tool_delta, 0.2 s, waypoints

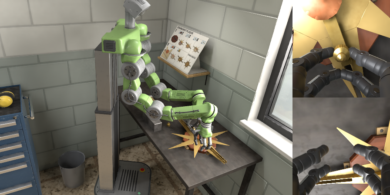R 379 944 1144, 0 100 0, -36 0 93, 38, tips 19 -27 146, 18 27 147, -18 27 146, -18 -27 146. L 375 990 1391, 0 100 0, -100 0 -9, 18, tips 19 17 145, 18 -17 145, -18 -5 140, -18 5 140. Base. Camera 1864, 2 48 88, 100 -5 0

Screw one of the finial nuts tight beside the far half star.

R500501500500500500499t500500500i500500500m500500500r500500500 L500496499500500519483t499466480i500546469m500531479r500469480 B500500500
